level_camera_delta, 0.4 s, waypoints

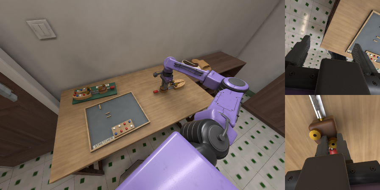R 173 533 552, 0 100 0, 34 0 -94, 20. L -533 276 198, 0 100 0, 78 0 63, 94. Base. Head -39 49. Camera 593, 0 75 66, 100 0 0

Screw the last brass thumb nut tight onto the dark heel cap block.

R500500500500500500515 L500500500 B500500500 E500500
